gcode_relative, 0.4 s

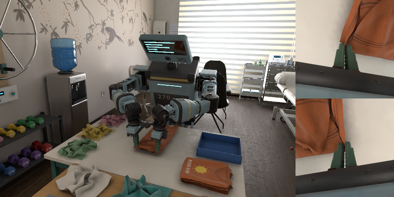R 609 -56 844, -6 7 -100, 100 0 -6, 5. L 612 67 844, -6 -6 -100, -100 0 6, 4. Base. Camera 1579 369 1420, -90 -34 -28, -36 93 2

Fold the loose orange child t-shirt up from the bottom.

T1 G91 G1 X-18.4 Y0.0 Z45.2 A0.7 B-3.2 C-0.5 S4.4
T2 G91 G1 X-19.6 Y0.7 Z43.4 A-1.1 B-3.6 C0.0 S0.0
